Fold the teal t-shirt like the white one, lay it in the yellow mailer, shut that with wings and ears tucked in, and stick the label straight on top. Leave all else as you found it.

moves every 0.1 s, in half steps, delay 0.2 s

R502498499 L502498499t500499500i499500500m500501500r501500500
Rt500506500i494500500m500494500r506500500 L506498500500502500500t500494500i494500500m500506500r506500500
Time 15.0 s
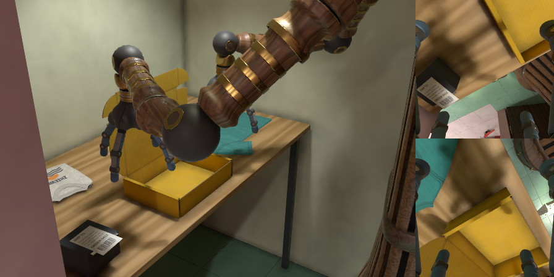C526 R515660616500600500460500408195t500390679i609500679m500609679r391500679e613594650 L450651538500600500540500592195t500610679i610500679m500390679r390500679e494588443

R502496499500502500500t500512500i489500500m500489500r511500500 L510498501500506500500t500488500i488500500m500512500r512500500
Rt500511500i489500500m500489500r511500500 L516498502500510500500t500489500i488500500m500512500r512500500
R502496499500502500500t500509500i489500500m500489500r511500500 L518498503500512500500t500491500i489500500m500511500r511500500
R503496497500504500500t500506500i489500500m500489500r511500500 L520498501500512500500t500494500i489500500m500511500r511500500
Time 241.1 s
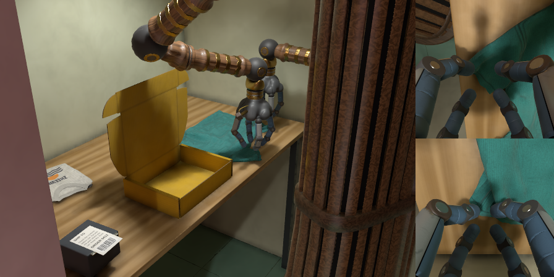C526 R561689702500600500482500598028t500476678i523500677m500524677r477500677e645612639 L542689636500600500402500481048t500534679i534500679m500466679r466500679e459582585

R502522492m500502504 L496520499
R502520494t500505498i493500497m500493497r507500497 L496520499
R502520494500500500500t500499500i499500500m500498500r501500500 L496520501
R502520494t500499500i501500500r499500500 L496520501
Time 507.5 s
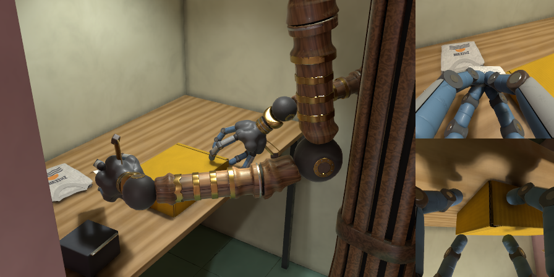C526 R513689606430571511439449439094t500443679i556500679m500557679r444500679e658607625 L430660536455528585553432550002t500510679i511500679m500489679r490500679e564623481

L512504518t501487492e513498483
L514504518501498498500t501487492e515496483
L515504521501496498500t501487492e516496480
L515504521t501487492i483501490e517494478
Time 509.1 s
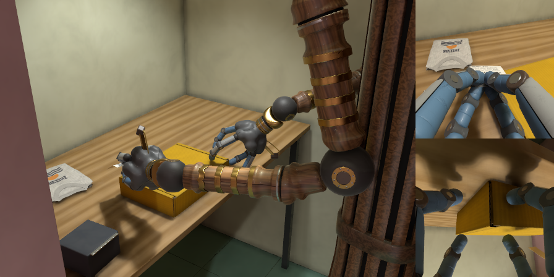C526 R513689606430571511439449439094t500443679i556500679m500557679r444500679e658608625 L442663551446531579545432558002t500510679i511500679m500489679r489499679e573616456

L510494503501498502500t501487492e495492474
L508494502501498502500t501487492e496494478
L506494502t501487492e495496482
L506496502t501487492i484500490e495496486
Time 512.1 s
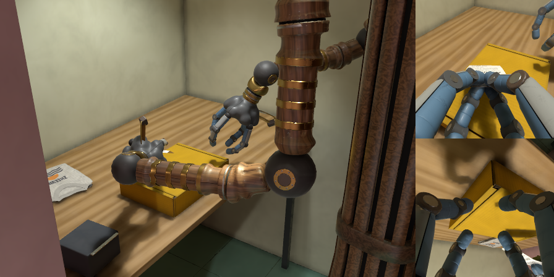C526 R511673607455589498437467430060t500465679i540500679m500544679r460500679e636594649 L460663570519532593574433508002t500510679i511499679m500489679r489499680e542623471

R476488504497484472500t500506500i495500500m500494500r505500500 L519502528496532501500
R476490504497486472500t500506500i495500500m500495500r505500500 L520502526496530501500
R478490504498488477500t500506500i495500500m500494500r505500500 L517502521498526501500
R481492503497490481500t500506500i495500500m500494500r505500500 L514500518498522501500
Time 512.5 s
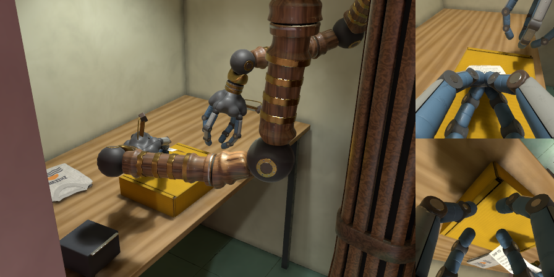C526 R506671608475597492439478424046t500472679i534500679m500538679r466500679e617588654 L465664577541533585574433491002t500510678i511500679m500489679r489499680e535624491

R487492503498492485500t500506500i495500500m500494500r505500500 L510500515498518501500
R492494500499494489500t500506500i495500500m500494500r506500500 L508498510498512501500
R496496501500496494500t500506500i495500500m500494500r506500500 L505498504498506499500
Rt500506500i495500500m500494500r506500500
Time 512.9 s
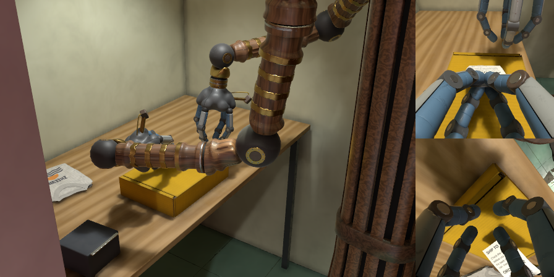C526 R503669609490599489442485420033t500479679i529500679m500532679r471500679e605584655 L468664580553534578572434480002t500510678i511500679m500489679r489499680e531622502

Rt500506500i495500500m500494500r506500500
Rt500506500i495500500m500494500r506500500 L502498501
Rt500506499i494500499m500494499r506500499
Rt500507499i494500499m500493499r506500499
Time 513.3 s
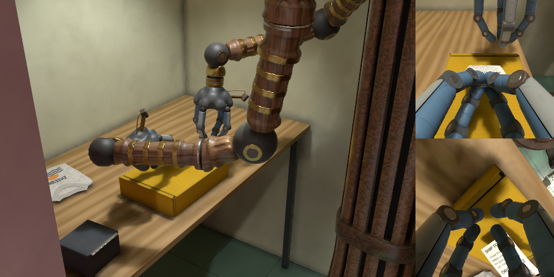C526 R502669609492599489443486419020t500486680i524500679m500526679r477500679e604583655 L468664580554534577571433479002t500510678i511500679m500489679r489499680e530622502

Ri495500500m500494500r506500500
Ri496500500m500495500r505500500
Ri496500500m500495500r505500500
R499500496i495500500m500494500r507500499 L502502499
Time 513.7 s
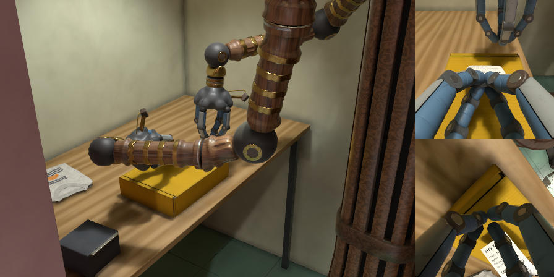C526 R502669609492599489443486419005t500493679i517500679m500518679r484500679e604583655 L468664581554534577571433479002t500510678i511500679m500489679r489499680e530622503

R493500494i495500500m500494500r507500499 L502506499
R486502490i494500499m500494499r508499498 L502510499499500502500
R478502488i493500499m500493499r508499498 L502514499
R473504484i492500498 L501518496498502501500
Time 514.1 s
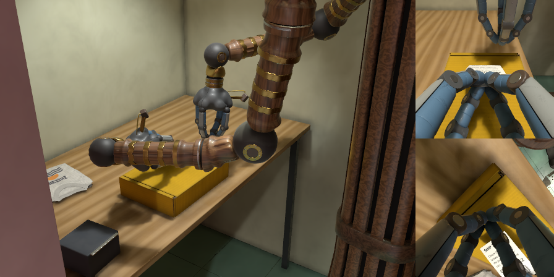C526 R501670608492599489443486419000t500493680i515500680m500512680r486501681e602584654 L468665581554534577572433479002t500510678i511500679m500489679r489499680e530622503

R470504481i493500498m500496499r506500497 L501520496
R472504482t500505497i491500495m500493496r510501494 L502520499498500501500
R474504482i492501495m500494496r510501495 L502518499
R474504482i492501495m500493496r510501495 L501516496
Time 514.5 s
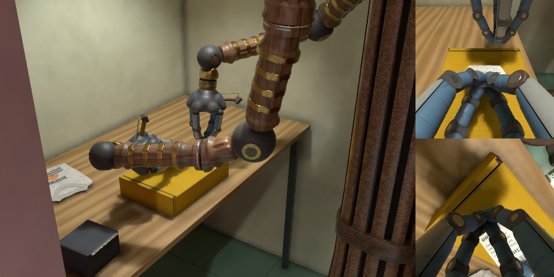C526 R496671605492599489443486419000t500492680i514499681m500510681r487499682e597584652 L468669580554535576572434479002t500510678i511500679m500489679r489499680e529622504

R476506483 L501514496499500502500
R478506483 L501516496
R476506483 L499516496
R476508483t500504497r509501495 L499512496
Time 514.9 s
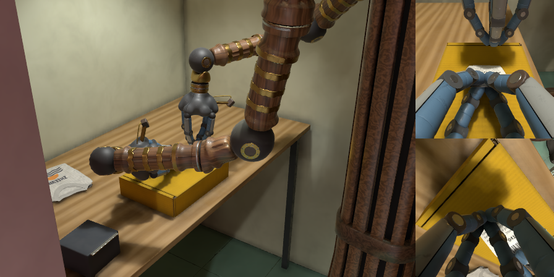C526 R489672601492599489443486419000t500492680i514500681m500510680r487500681e589584648 L468674580554536576573434480002t500510678i511500679m500489679r489499680e529622504

R477510485i493501496 L499512496498500501500
R481508486r509502495 L501508498
R485508488 L502504499
R488512490r508502495 L502502499
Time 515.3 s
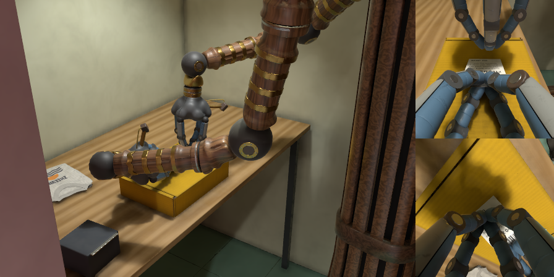C526 R484674598493599489443486419000t500492679i513500680m500510680r487500681e584584645 L467677579554537576573434480002t500510678i511500679m500489679r489499680e528621505

R492516492
R495514495t500503497i493502496
R497510495r508502496
R499506498
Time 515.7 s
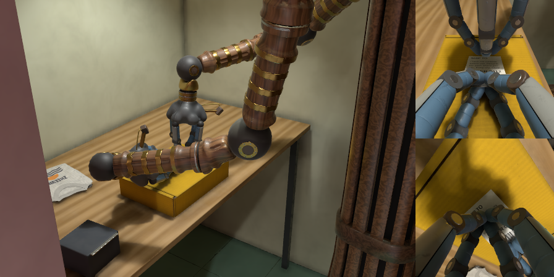C526 R480677596492599489443486419000t500492679i514500680m500509680r487500681e580585642 L467678579554537576573434481002t500510678i511500679m500489679r489499680e527621506

hold
R502498501
Ri494502496 Lt500487492m500514492r514502492
hold
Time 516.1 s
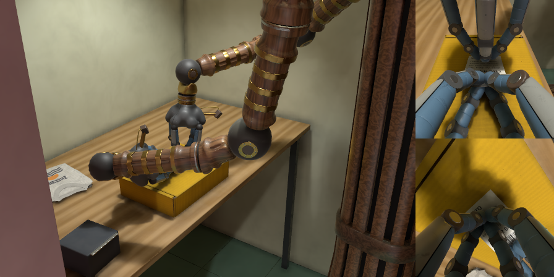C526 R479679596492599489443486419000t500492678i514500680m500509680r487500681e580586641 L467678579554537576573434481002t500510678i511500679m500489679r489499680e527621506

Ri494502497m500494497
Rr507502496 L504496501
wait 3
R502500499
R502504501r507503497
R502508501t500503498
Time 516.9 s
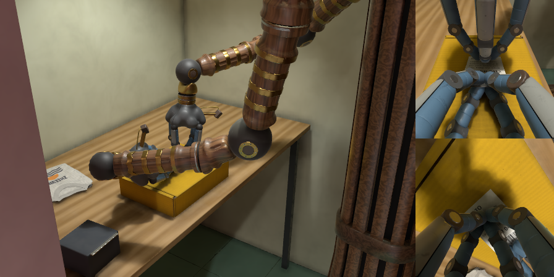C526 R479679596492599489443486419000t500492678i514500680m500509680r487500680e580586641 L467678579554537576573434481002t500510679i511500679m500489679r489499680e528621505

R502508499
R504508499
R504508501i494502497r507502496
R504508501
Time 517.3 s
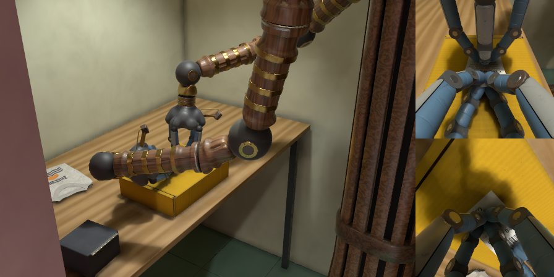C526 R479681596492599489443486419000t500492678i514500680m500509680r487501681e580586640 L467678579554537576573434481002t500510679i511500679m500489679r489499680e528621505

R502508501
R502508501m500495497
R504508499
R502498499m500495496
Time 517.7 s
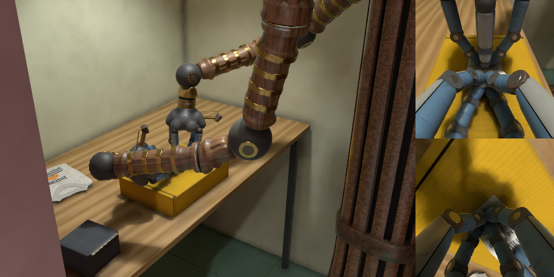C526 R479683596492599489443486419000t500492678i514500680m501509680r487501680e580587640 L467678579554537576573434481002t500510679i511499679m500489679r489499680e528621505

Rr506501497
hold
Rm501494497
hold
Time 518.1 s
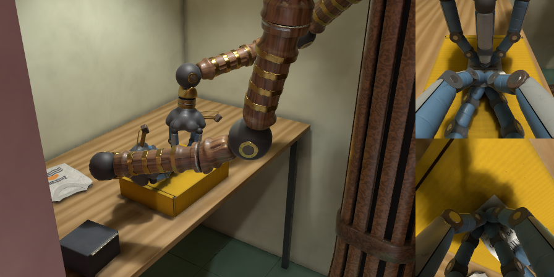C526 R479683596492599489443486419000t500492678i514500680m501510679r487501680e580587639 L467678579554537576573434481002t500510679i511500679m500489679r489499680e528621505

hold
Rt500502499
R504500499i495501497r506501497
R504502499
Rm500495497
hold
R502504499r505501497
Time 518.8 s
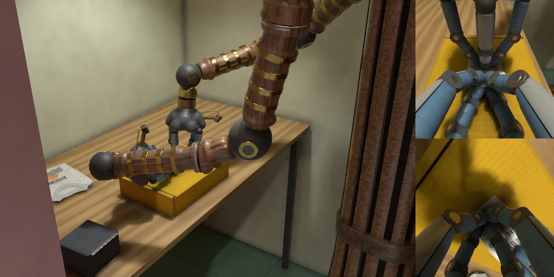C526 R479683596492599489443486419000t500492678i514500679m501510679r487501680e580587640 L467678579554537576573434481002t500510679i511500679m500489679r489499680e528621505

hold
hold
R502502501m501495497
hold
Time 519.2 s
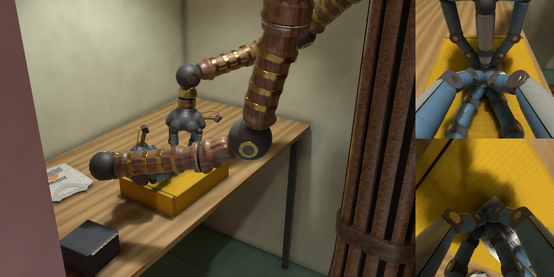C526 R479683596492599489443486419000t500492678i514500679m501510679r487501679e580587639 L467678579554537576573434481002t500510679i511500679m500489679r489499680e528621505

hold
Lt500491495i489500494m500510495r510501495
Lt500497499i497500499m500503499r503500499
Lt500501500i501500500m500499500r499500500
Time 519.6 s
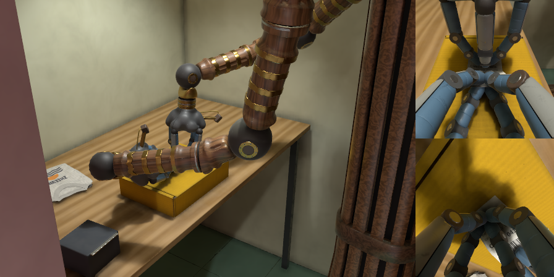C526 R479683596492599489443486419000t500492678i514500679m501510679r487502679e580587639 L467678579554537576573434481002t500510679i511500679m500489679r489499680e528621505

Lt500501500i501500500m500499500r499500500
Lt500502499i502500499m500498499r498500499
Rr505502498 Lt500502499i502500499m500498499r497500499
Rt500501499 Lt500504499i504500499m500496499r494501499
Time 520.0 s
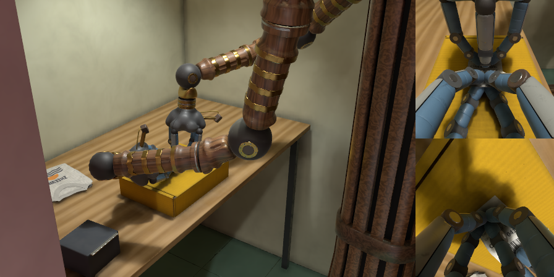C526 R479683596492599489443486419000t500492678i514500679m501510679r487502679e580587639 L467678579554537576573434481006t500512679i513500679m500486680r488499680e527621505

Lt500504500i503500500m500497500r493501500
Rt500501498m500495497
Rr504501498 Lm501499500r495502501
Rt500501499
